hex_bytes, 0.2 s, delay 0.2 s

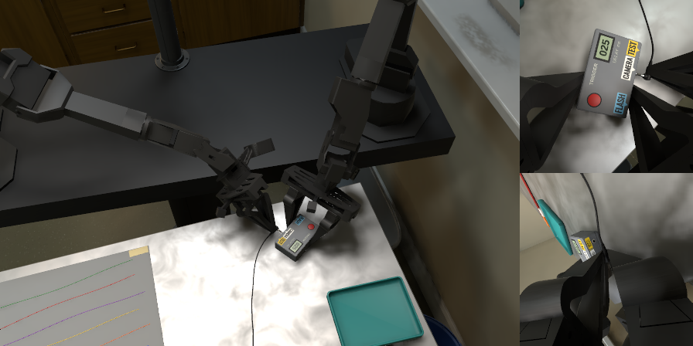R -7 840 475, 62 64 -46, -48 77 42, 6. L 52 847 463, -34 84 -42, -78 0 62, 49. Camera 861, -3 81 58, 100 3 0

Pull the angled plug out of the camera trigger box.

7F67F880E800800800FB480080080080080080053C
